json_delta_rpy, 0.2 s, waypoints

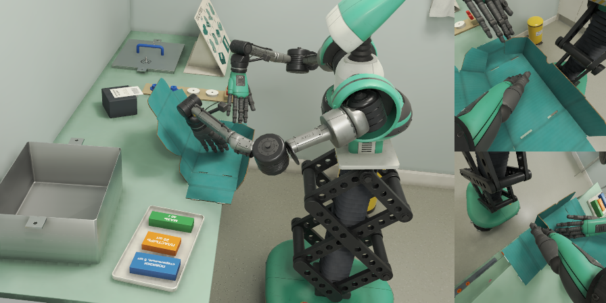R 419 -216 916, 18 -36 -91, -25 88 -40, 28, tips 56 104 74, 26 141 100, 4 153 102, -18 145 96, -40 123 85. L 462 88 857, -31 42 -85, 24 90 36, 30, tips 56 -104 74, 26 -144 97, 4 -154 100, -18 -145 97, -40 -123 85. Base. Camera 387 1567 1814, 3 -85 -53, -99 -7 7

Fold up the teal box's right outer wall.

{"right": {"position": {"x": -14.7, "y": -14.9, "z": 8.4}, "rotation": {"roll": 1.2, "pitch": 3.6, "yaw": -9.0}, "grip": 0.31, "thumb": {"thumb_x": 1.0, "thumb_y": 0.1, "thumb_z": -0.3}, "index": {"index_x": 0.4, "index_y": 2.0, "index_z": -3.0}, "middle": {"middle_x": 0.3, "middle_y": 0.3, "middle_z": 0.4}, "ring": {"ring_x": 0.0, "ring_y": 0.0, "ring_z": 1.0}, "little": {"little_x": 0.2, "little_y": -0.1, "little_z": 0.2}}, "left": {"position": {"x": -1.4, "y": 3.9, "z": -8.5}, "rotation": {"roll": 3.7, "pitch": 0.8, "yaw": -0.1}, "thumb": {"thumb_x": -0.3, "thumb_y": 0.7, "thumb_z": 0.0}, "index": {"index_x": -0.1, "index_y": 0.0, "index_z": 0.0}, "middle": {"middle_x": 0.7, "middle_y": 0.2, "middle_z": 1.6}, "ring": {"ring_x": -5.9, "ring_y": 11.9, "ring_z": 10.8}, "little": {"little_x": -0.8, "little_y": -0.5, "little_z": -0.4}}, "base": {"forward": 0.0, "left": -0.4, "turn_left": 0.0}}
